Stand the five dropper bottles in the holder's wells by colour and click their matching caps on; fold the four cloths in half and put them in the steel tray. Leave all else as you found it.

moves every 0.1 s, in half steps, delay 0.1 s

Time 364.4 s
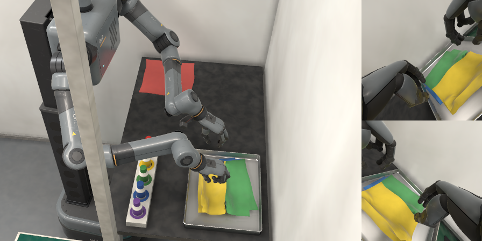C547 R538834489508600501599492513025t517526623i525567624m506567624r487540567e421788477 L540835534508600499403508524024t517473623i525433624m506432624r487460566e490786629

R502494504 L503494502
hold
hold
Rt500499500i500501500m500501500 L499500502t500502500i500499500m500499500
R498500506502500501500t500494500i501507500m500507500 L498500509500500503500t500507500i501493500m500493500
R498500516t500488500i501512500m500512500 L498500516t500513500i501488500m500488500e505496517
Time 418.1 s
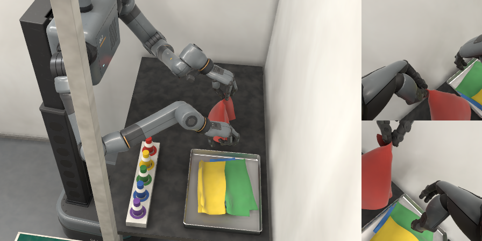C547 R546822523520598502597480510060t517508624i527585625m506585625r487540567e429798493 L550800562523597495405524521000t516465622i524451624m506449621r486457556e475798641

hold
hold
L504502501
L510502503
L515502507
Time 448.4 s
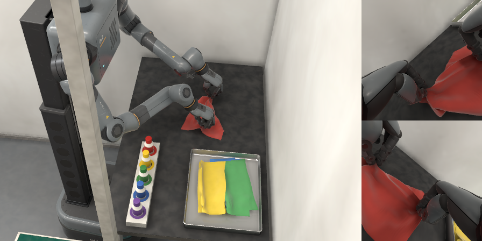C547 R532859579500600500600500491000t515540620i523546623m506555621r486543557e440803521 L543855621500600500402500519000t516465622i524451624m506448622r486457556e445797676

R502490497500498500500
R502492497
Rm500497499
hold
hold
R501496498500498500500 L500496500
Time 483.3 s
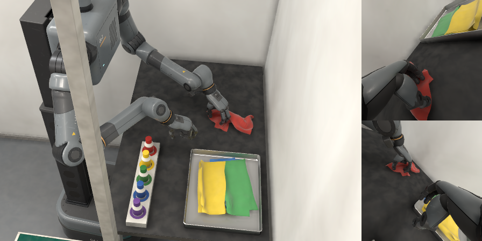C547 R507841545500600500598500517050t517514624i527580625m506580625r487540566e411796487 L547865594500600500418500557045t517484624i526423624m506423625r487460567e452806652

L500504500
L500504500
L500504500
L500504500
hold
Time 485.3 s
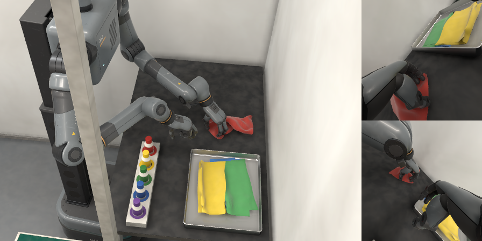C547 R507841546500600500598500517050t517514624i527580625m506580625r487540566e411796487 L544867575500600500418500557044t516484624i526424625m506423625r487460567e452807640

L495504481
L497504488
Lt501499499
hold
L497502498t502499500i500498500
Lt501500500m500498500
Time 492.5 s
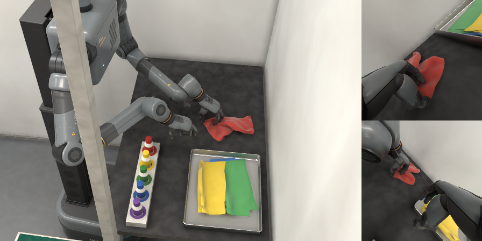C547 R507841545500600500598500517050t517514624i527580625m506580625r487540566e411796487 L540867590501600500401501515036t517484624i525435625m506428625r487460567e444808647

Li499507500
Lt500496500i500504499m500502500
Lt501485498i499509497m500507498r500500498
Lt502474495i499514495m500513496r500500497
Lt503470492i499517494m500514495
Lt503473492i499512496m500511496r500500497
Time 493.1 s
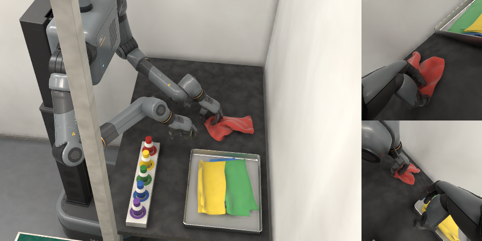C547 R506841545500600500598500517050t517514624i527580625m506580625r487540566e411796487 L540867590500600500401500515012t517471622i524447623m506438622r487459565e443808647

Lt501484494i499509497m500508498r500500497
L503504500r500500497
L500506500t502483494i499511497m500506499r500500497
Lt502481493i499512496m500507498r500500497
Lt502480493i499513496
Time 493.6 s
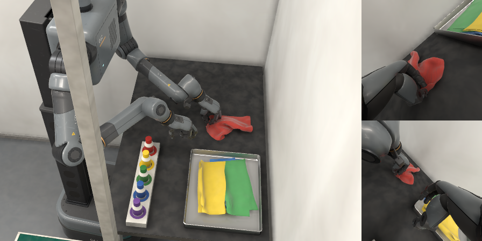C547 R507841545500600500598500517050t517514624i527580625m506580625r487540566e411796487 L540867590501600500401500515001t518465622i524450623m506445621r487459560e444808647

L500508500t502478491i499514495m500508497r500499497
Lt502477491m500508497
Li499513494
Lt503475490i499513494m500507497r500499499
Lt503474490m500507497
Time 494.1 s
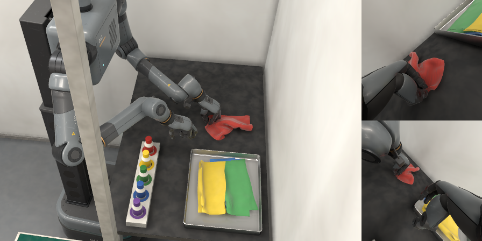C547 R507841545500600500598500517050t517514624i527580625m506580625r487540566e411796487 L540867590501600500401501515000t517467623i524453624m506448621r487458557e444808647

L500500500500500500500r500499499
L499498502i499514494m500508497
L495496506
L494486511500500503500t503473490
L492480517t503472489m500507496
L490482528m500507497
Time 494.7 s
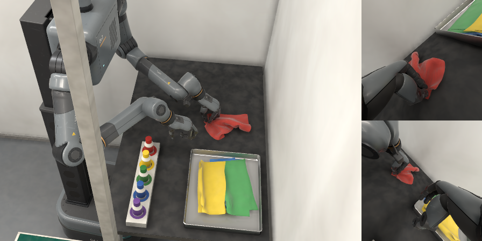C547 R507841545500600500598500517050t517514624i527580625m506580625r487540566e411796487 L539864593499600500401499515000t517467623i524452624m506450622r486457556e442808648

L486488540t503472489
L486490550
L484492556m500508496
L481494559
L481494559
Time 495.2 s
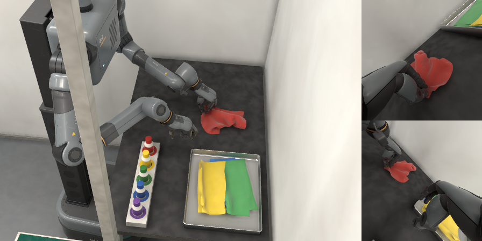C547 R507841545500600500598500517050t517514624i527580625m506580625r487540566e411796487 L535862606499600500401499515000t517467624i524452624m506450622r486457556e435806658

L483496560t503471488
L484498559
L484500556
L486500553
L487500546e483482535
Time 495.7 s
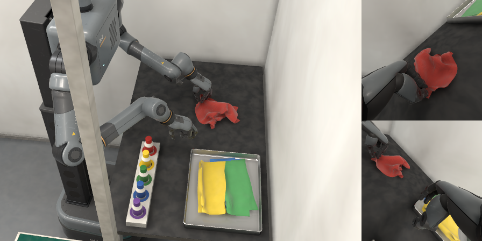C547 R507841545500600500598500517050t517514624i527580625m506580625r487540566e411796487 L530861622499600500401499515000t517467624i524452624m506450622r486457556e428802668

L489500542
L488502537
L491500531
L493500525
L497500520
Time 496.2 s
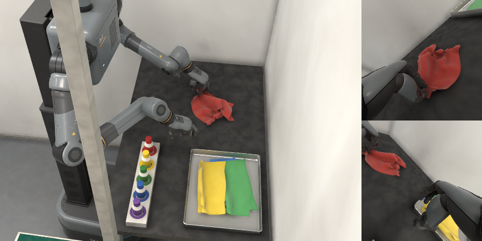C547 R507841545500600500598500517050t517514624i527580625m506580625r487540566e411796487 L528861632500600500401500515000t517467624i524452624m506450622r486457556e424798674

L496500515
L497500510
L498500506
hold
hold
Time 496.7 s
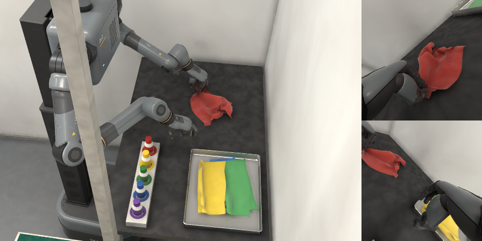C547 R507841545500600500598500517050t517514624i527580625m506580625r487540566e411796487 L527861634499600500401499515000t517467624i524452624m506450622r486457556e423797676

hold
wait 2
R502502507500498500500t500501500
R508504516500496500500t500505500i500498500m500498500
R514504527500490500500t500502500
R520506536500486500500t500504500i500498500m500498500
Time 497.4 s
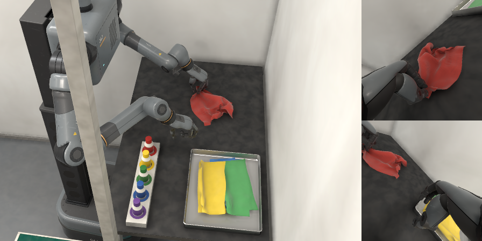C547 R508842549500600500598500521046t517516624i526579625m506579625r487540566e414797488 L527861634499600500401499515000t517467624i524452624m506450622r486457556e423797675

R525510546500484500500t500499500
R528512555500480500500
R533514565500476500500t500499500
R536514570500474500500
R538514574500472500500
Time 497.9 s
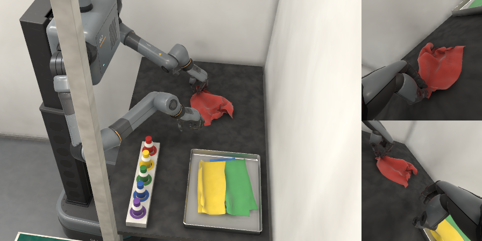C547 R517845565500600500591500541045t517516624i526578625m506578625r487540566e428799494 L527861634499600500401499515000t517467624i524452624m506450622r486457556e423797675

R538516574500472500500
R538516574501472498500
R538516574501472498500
R538518571500472500500
R536520567502474501500
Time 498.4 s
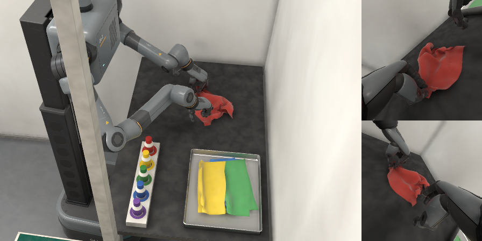C547 R528850585500600499577501564045t517516624i526578625m506578625r487540566e447797506 L527861634499600500401499515000t517467624i524452624m506450622r486457556e423797675

R532526556503478500500
R527532547501480498500
R523534536501484498500
R516534525501488498500
R510532513500492500500
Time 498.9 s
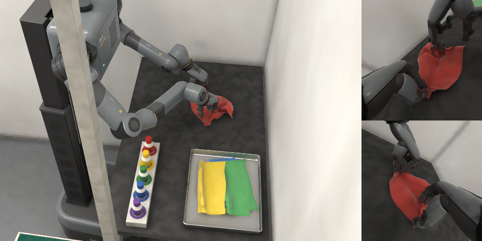C547 R535859597500600500565500576045t517516624i526578625m506578625r487540566e458793517 L527861634499600500401499515000t517467624i524452624m506450622r486457556e423797675

R503530505
R500522500
R498514499
R500506500
R500502500
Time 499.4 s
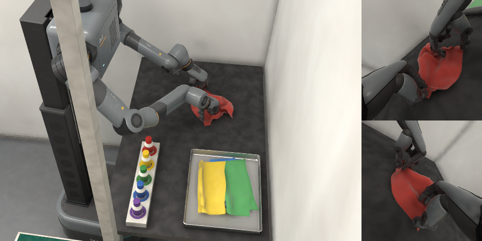C547 R536864597500600500564501577045t517516624i526578625m506578625r487540566e458793519 L527861634499600500401499515000t517467624i524452624m506450622r486457556e423797675

hold
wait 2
R502502501
R504506501501500498500
R506506502
R504504501
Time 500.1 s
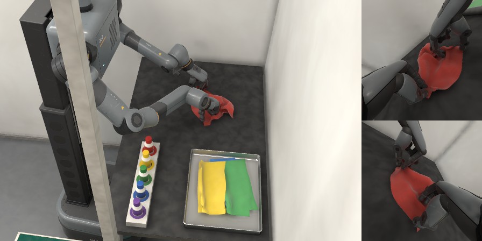C547 R536865598500600500564500577045t517516624i526578625m506578625r487540566e459793520 L527861634499600500401499515000t517467624i524452624m506450622r486457556e423797675

R503502502
hold
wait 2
R500500500
R500504500
R500506500
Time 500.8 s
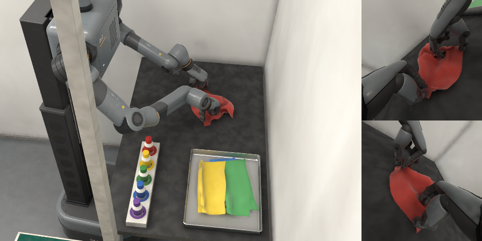C547 R537866598500600500564500577045t517516624i526578625m506578625r487540566e459793521 L527861634499600500401499515000t517467624i524452624m506450622r486457556e423797675

R500508500
R498508499
R498508499
hold
R500508497
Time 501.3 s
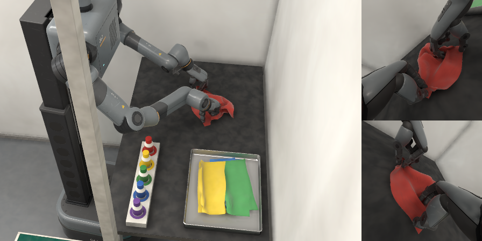C547 R537867598500600500564500577045t516516624i526578625m506578625r487540566e459793522 L527861634499600500401499515000t517467624i524452624m506450622r486457556e423797675

Rt501500500
hold
hold
R498508499t501501500
hold
Rt502501500
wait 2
R500508497499502502500
hold
R500508497499500502500
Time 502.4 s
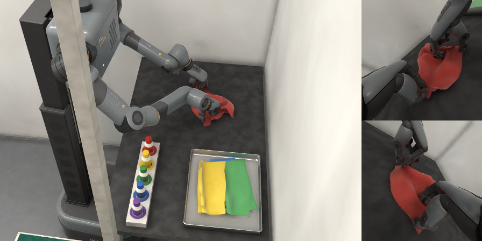C547 R537867598500600500564500577045t517516623i526577625m506578624r487540566e459793522 L527861634499600500401499515000t517467624i524452624m506450622r486457556e423797675

hold
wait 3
Rt500505500i500495500m500495500
hold
hold
Rt500505500i499495500m500495500
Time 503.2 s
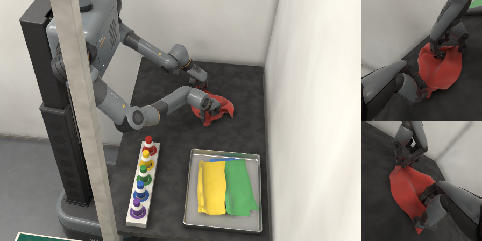C547 R537867598500600500564501577042t517517624i526576625m506574624r487540566e459792522 L527861634499600500401499515000t517467624i524452624m506450622r486457556e423797675

R498508496i499494500m500495500
Rt500505500i500499500m500495500
Rt500505500m500495500
Rt500505500m500495500
Rt500506500m500495500
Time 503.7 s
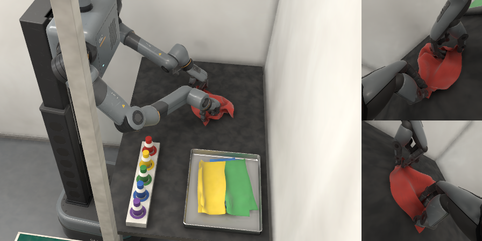C547 R537867598500600500564501577036t516520624i526577625m506567625r487540566e459792522 L527861634499600500401499515000t517467624i524452624m506450622r486457556e423797675

Rt500506500m500495500
R500508497t500507500m500495500
Rt500502500m500494500
Rm500494499
Rm500494499
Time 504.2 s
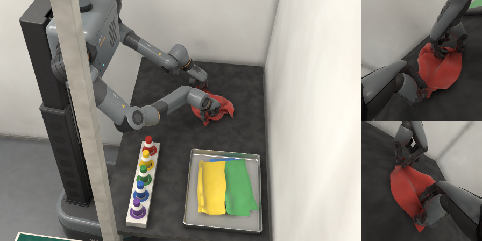C547 R537867598499600499564501577031t516521625i526575625m506562625r487540566e459792522 L527861634499600500401499515000t517467624i524452624m506450622r486457556e423797675

R500506497m500494499
Rm500494500
R500508497t501502499m500494500
Rm500494499
Rt501510498i500496499m500496498
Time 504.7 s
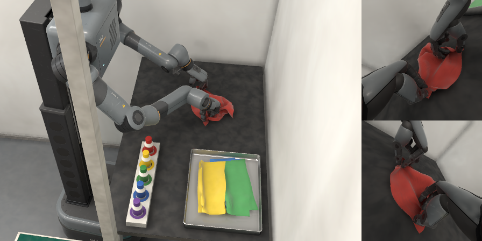C547 R537867599500600499564501577027t517522624i526575625m506555626r487540566e460792522 L527861634499600500401499515000t517467624i524452624m506450622r486457556e423797675

Rt501519496i499491499m500493496r500500498
Rt502527492i499486497m500489493r500500497
Rt503525492i499486497m500489494
Rt502518493i499488497m500490495r500500497
R500506497m500489495r500500497
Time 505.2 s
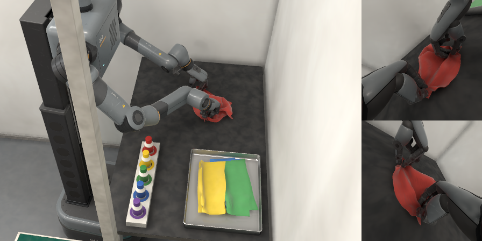C547 R537867598499600500564501577000t519541620i525561622m506552623r487540563e459792522 L527861634499600500401499515000t517467624i524452624m506450622r486457556e423797675

Rt500514495i500495499m500488495
R498508496m500487494r500500497
Rt501515494i500495499m500486494
Rt501516494i500494499m500485494r500501497
Rt501516493
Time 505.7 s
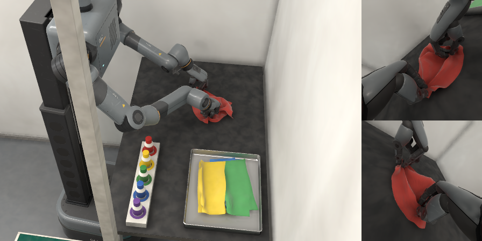C547 R537867599500600500564500577000t519542621i525560623m506551624r487540559e459792523 L527861634499600500401499515000t517467624i524452624m506450622r486457556e423797675

R498510493t500517493i499493498m500485493r500501498
Rt501518492m500484492r500501499
Rr500501499
Rr500501499
R498508493i499493498r500501499 L501498498
R496502492 L501494498
R496494492 L501488498
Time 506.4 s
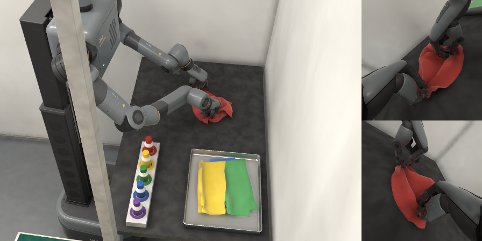C547 R537867598500600499564501577000t520541621i525559623m506550625r486543556e459792522 L527861634499600500401499515000t517467624i524452624m506450622r486457556e423797676

R499482494t501519492i499492497 L501482498
R499470494501502498500 L501476496
R499462492 L501472493500502497500
R499460482503506500500 L503466487498504496500
R500460472504510498500t501520491 L506462479499506494500
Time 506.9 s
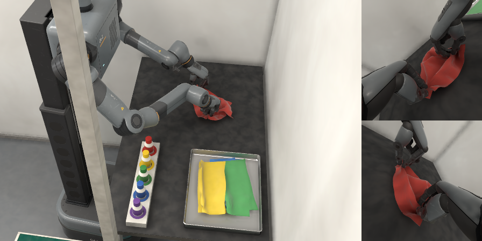C547 R537860596500600500565500576000t520542621i525559623m506550625r486543556e459793518 L528855633501600500401501516000t517467624i524452624m506450622r486457556e423797676

R497460465504512495500 L511460473499508494500
R496460461505514494500 L511458470498508493500
R497460459505514494500 L510458472498508493500
R497460462505514494500 L510458475499508492500
R497460462505514494500 L510458475499508492500
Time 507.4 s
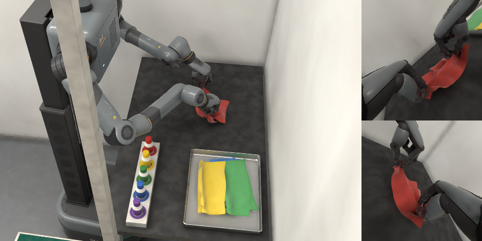C547 R536847586506600505575492566000t520542621i525559623m506550625r486543556e450795506 L531842625508600498403508523000t517467624i524452624m506450622r486457556e426796677

R498462460504514495500 L511458473498508493500
R498462460504514495500 L510458472498508493500
R498460460504514495500 L508458473498508493500
R497460462504514495500 L510456475498508493500
R499458463505514494500 L510456472499508494500
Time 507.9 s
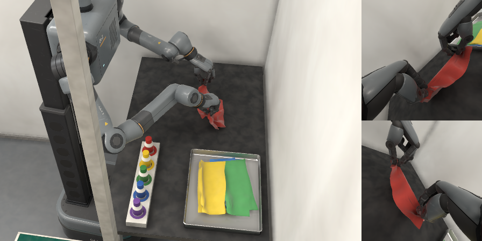C547 R535836575512599508582486555000t521544621i525560623m506550625r486543556e442796500 L534830617515599495406515531000t517467624i524452624m506450622r486457556e431797677

R500458462502512494500i499491497 L510456472499506494500
R502458463502512494500 L510456472498506493500
R503456464502512494500 L508456473498506493500
R502458466502510494500 L507456472498506493500
R502456466502510494500 L510454472499504494500
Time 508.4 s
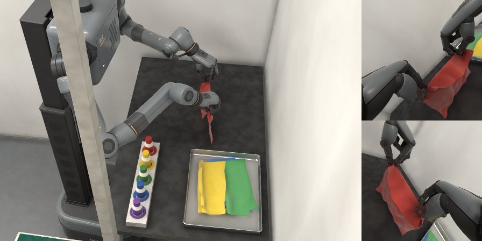C547 R536824566519598509587479545000t521545621i525560624m506548625r486543556e437796495 L537818608520598492409522536000t517467624i524452624m506450623r486457556e437798676

R502456463501512496500e491492480 L510456472498504496500
R503458464501512496500 L508456473497506495500
R503460467502510494500 L507458475498506493500e530498498
R501466470501510496500 L507462478499504494500m500509495
R501468473502510497500i499490497 L508466481498504496500
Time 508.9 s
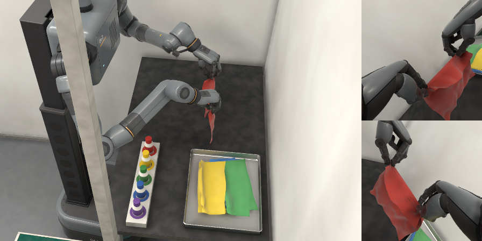C547 R536813557525596509590474535000t522546620i525561624m506547624r486543556e434795491 L539806600525596489412527540000t517467624i524452624m506450623r486457556e445798674

R502470476502508497500 L507470482498504496500
R503474477501506496500 L505474484
R502480481500506497500i499489496 L504478488500502497500
R501484483 L505482491
R500488487501504498500m500488493 L504486495501500498500
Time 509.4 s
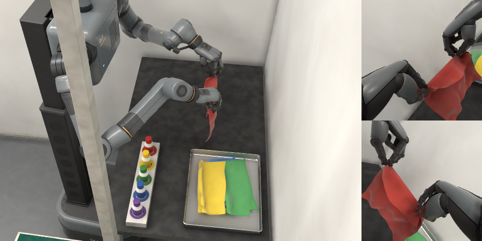C547 R537806552528596509591471530000t522546620i525560624m506546624r486543556e433794489 L540799595527595486414530542000t517466623i524452624m506451622r486457556e451798672

R501490493 L502490497501500498500
R501494496 L501494498
hold
L502500501500500500500
R501502498
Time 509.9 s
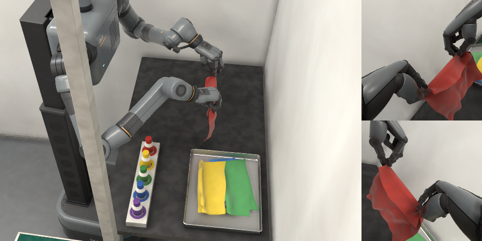C547 R537804551529595509591470528000t522546620i525560624m506545624r486543556e432794489 L540798594527595486415531542000t517466623i524452624m506453621r486457556e452798671

hold
L500500503
hold
hold
hold
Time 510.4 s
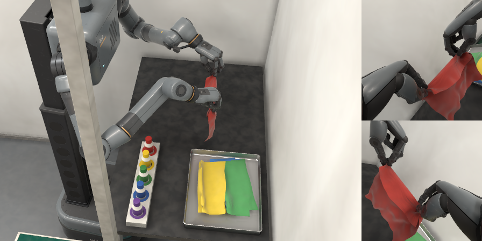C547 R537804551529595509591470528000t522546620i525560624m506543623r486543556e432794489 L540798594527595486415531542000t517466623i524452624m506453621r486457556e452798671

hold
hold
hold
hold
hold
